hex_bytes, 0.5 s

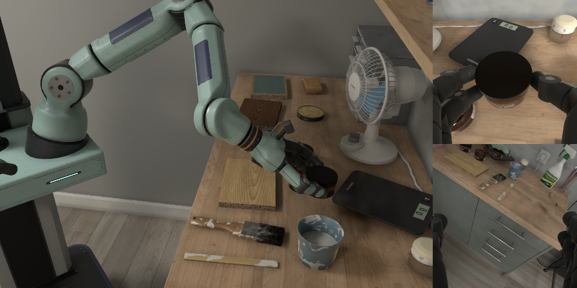R -394 435 588, 88 46 10, 26 -30 -92, 152, tips 0 -92 177, 15 90 178, -15 90 178. L 230 571 784, 82 57 -3, -4 0 -100, 67, tips 0 45 176, 15 -46 178, -15 -42 178. Camera 670, 0 52 86, 100 0 0

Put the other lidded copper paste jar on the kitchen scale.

800800800800800800000800800800800800800800800800AF0694C4274D803870A92800800800800800800800800800
